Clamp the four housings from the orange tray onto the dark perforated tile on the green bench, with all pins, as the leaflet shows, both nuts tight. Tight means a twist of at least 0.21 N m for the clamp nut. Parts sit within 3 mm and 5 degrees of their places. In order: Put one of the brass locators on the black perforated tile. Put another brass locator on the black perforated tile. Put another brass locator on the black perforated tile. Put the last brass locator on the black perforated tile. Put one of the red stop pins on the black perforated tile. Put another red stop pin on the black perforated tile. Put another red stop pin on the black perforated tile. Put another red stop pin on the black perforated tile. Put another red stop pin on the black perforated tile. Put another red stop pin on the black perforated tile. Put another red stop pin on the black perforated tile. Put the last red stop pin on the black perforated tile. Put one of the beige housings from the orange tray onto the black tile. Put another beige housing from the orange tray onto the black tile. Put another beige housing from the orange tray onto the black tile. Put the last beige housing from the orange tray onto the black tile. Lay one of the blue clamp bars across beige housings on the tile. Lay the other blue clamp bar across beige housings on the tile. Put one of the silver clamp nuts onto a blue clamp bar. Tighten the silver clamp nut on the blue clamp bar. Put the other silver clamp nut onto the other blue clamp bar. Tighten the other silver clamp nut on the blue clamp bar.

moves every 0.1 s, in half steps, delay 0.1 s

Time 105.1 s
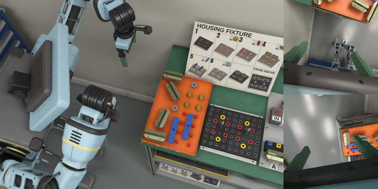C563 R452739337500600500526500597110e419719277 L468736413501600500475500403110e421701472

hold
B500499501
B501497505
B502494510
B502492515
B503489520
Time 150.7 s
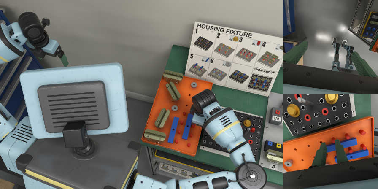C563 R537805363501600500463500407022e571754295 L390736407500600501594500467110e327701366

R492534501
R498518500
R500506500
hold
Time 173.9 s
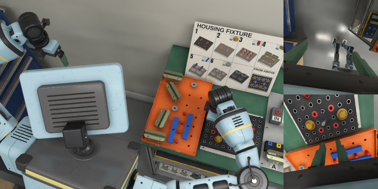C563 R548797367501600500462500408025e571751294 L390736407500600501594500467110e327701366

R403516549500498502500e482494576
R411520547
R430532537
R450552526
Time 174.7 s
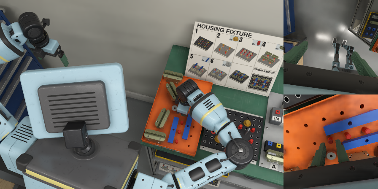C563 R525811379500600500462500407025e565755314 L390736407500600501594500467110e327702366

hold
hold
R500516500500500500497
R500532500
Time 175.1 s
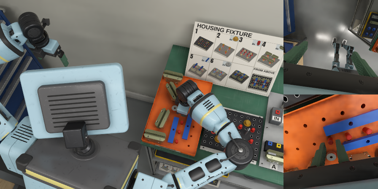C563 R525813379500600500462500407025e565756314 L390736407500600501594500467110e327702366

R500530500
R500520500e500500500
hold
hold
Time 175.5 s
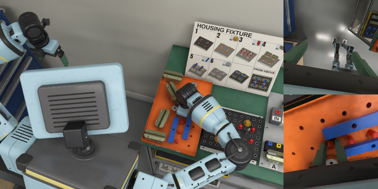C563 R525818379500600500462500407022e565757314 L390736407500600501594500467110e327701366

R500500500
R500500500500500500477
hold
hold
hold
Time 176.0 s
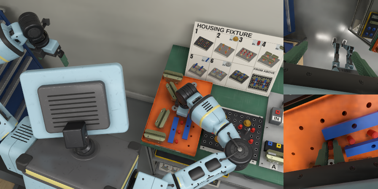C563 R525818379500600500462500407012e565757314 L390736407500600501594500467110e327701366

hold
hold
R502488500
R502474500
R500462500
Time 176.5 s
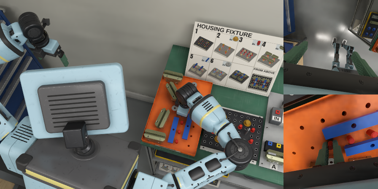C563 R525815379500600500462500407012e565756314 L390736407500600501594500467110e327701366

R502456498
R515454496
R531458492
R556464485
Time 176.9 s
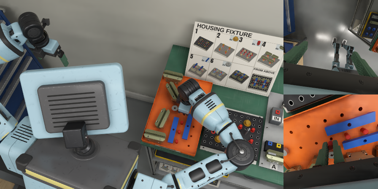C563 R529805378500600500463500407012e566752311 L390736407500600501594500467110e327701366

R580470478500498500500
R596470475e518490442
R607468472e516488440
R609470470
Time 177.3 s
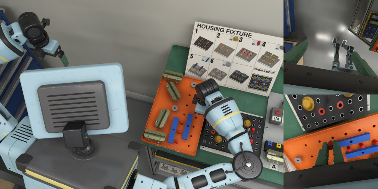C563 R549798373499600500463500407012e570751299 L390736407500600501594500467110e327701366

R607480470
R600506475500498498500
R588538476
R559562484
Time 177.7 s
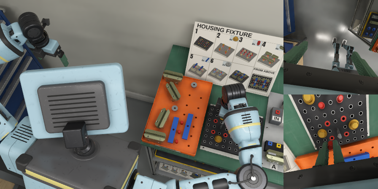C563 R570800366500600500464500407012e571753290 L390736407500600501594500467110e327701366

R529572492
R510558497e501510494
R502536500
R500516502
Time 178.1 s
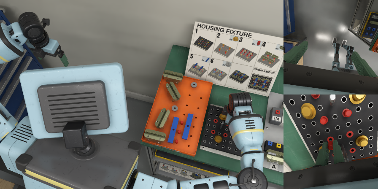C563 R574812365500600500464500407012e572756289 L390736407500600501594500467110e327701366

hold
hold
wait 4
R500502500
R500506500
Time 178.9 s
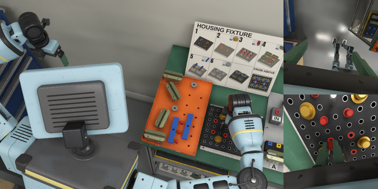C563 R574813365500600500464500407012e572756289 L390736407500600501594500467110e327701366

R500508500
R500508500
R500510500
R500510500
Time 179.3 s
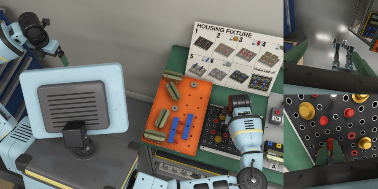C563 R574814365500600500464500407012e572757289 L390736407500600501594500467110e327701366

R500510500
R498510500
R498508500
R500504500
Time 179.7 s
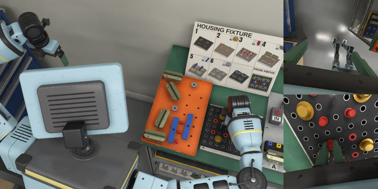C563 R574817365500600500464500407012e572757289 L390736407500600501594500467110e327701366

hold
hold
R500502500500500500514
R500502500500500500510
hold
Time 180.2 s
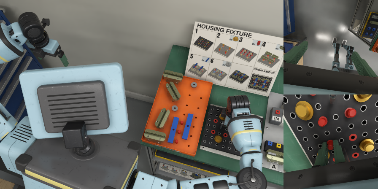C563 R574817365500600500464500407025e572757289 L390736407500600501594500467110e327701366

hold
R500490500
R500472500
R500446500
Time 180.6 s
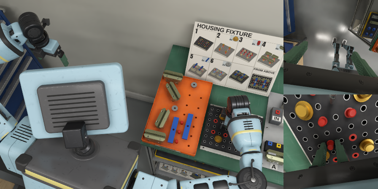C563 R574815365500600500464500407022e572757289 L390736407500600501594500467110e327701366

R500420500
R496408501
R484410502e499470508
R462432501e499476508
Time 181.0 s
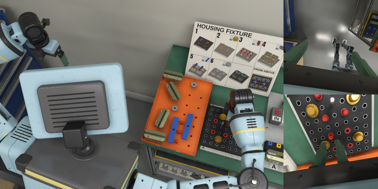C563 R573798365500600500464500407022e571752289 L390736407500600501594500467110e327701366

R435468501e495488509
R413502504500498500503e496498512
R400524505e500502518
R393534504e497502524
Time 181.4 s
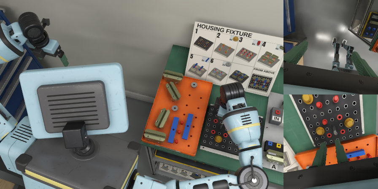C563 R558793366501600501465501406025e571750292 L390736407500600501594500467110e327701366

R389536503e493504535
R393536504e493504539
R401534503e490502543
R413536502
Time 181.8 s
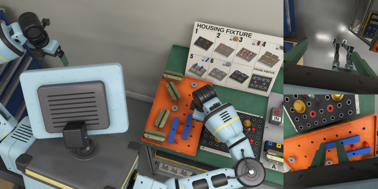C563 R534801367501600500465501406025e569751300 L390736407500600501594500467110e327701366

R433542501
R458542500500498502500
R482536502
R496524501
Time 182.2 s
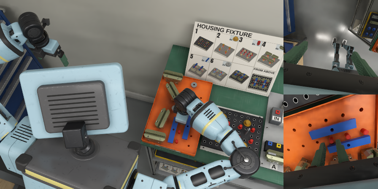C563 R522809367500600500466500406025e568754306 L390736407500600501594500467110e327701366

R500510500
hold
hold
R500518500500500500497
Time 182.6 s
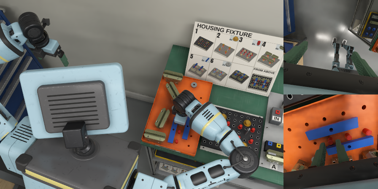C563 R521811367500600500466500406025e568755306 L390736407500600501594500467110e327701366

R502534500
R502532500
R500518500
R500510500
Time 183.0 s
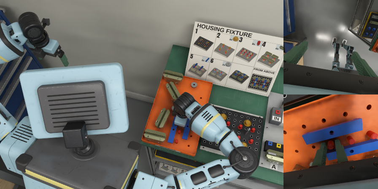C563 R522817368500600500466500406022e568757306 L390736407500600501594500467110e327701366

hold
hold
R500500500500500500478
hold
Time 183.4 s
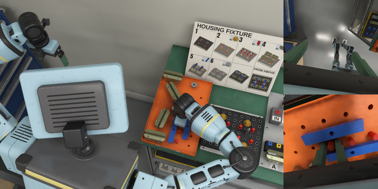C563 R522818368500600500466500406017e568757306 L390736407500600501594500467110e327701366

hold
hold
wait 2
R500488500
R500474500
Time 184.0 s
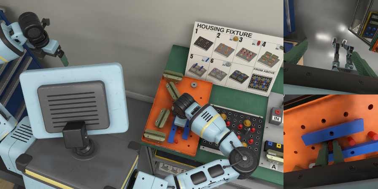C563 R522818367500600500466500406012e568757306 L390736407500600501594500467110e327701366

R500462500
R502454498e501474496
R515454494
R532458490498498500500
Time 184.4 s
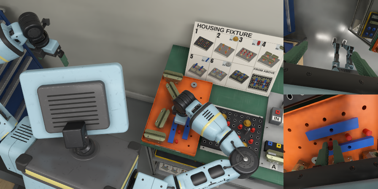C563 R522809367500600500466500406012e568753305 L390736407500600501594500467110e327701366

R557464483498496500500
R580468476500494500500
R595470470500492500500
R603468468500492500500
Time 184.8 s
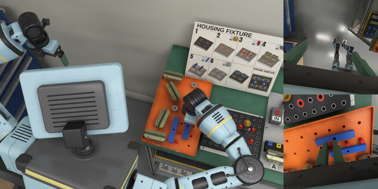C563 R536801363500600500469500405012e571752292 L390736407500600501594500467110e327701366

R605470468500492500500
R605478468500490498500
R601506469500492498500
R589540472500494500500
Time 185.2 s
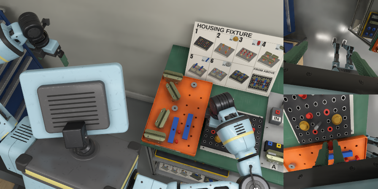C563 R559796356500600500476500403012e572754279 L390736407500600501594500467110e327701366

R559562482498494500500
R529570492
R508556497e501506492
R500536498e501498496
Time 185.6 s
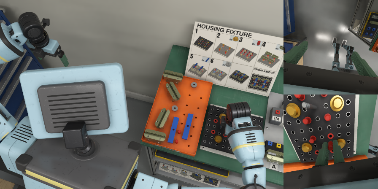C563 R570809352499600499479499402012e572757276 L390736407500600501594500467110e327701366

R500516500502500498500
hold
hold
hold
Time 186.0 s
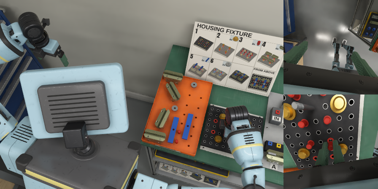C563 R570812352500600500479500402012e572756275 L390736407500600501594500467110e327701366

hold
R500504500
R500508500
R500508500502500500500
R500508500
R500510500
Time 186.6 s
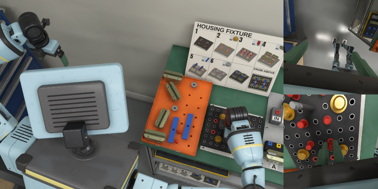C563 R570814352500600501479501402012e572757275 L390736407500600501594500467110e327701366

R500510500
R500508500
R500508500
R500510500
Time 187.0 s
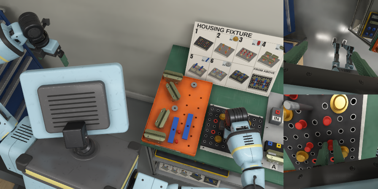C563 R570816352500600501479501402012e572757275 L390736407500600501594500467110e327701366

hold
R500502500
hold
hold
R500502500500500500514
